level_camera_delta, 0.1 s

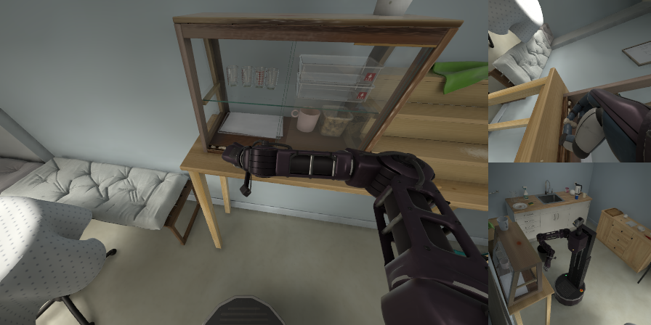R -30 388 385, 9 85 52, -86 -20 47, 0, tips 14 28 90, 16 44 92, 5 37 57, -8 34 51, -18 33 46. Base. Head 0 45. Camera 1456, 0 71 71, 100 0 0

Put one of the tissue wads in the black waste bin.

R500495493510487491501t500503499i501497498m500500500r500500500l501500501 B500500500
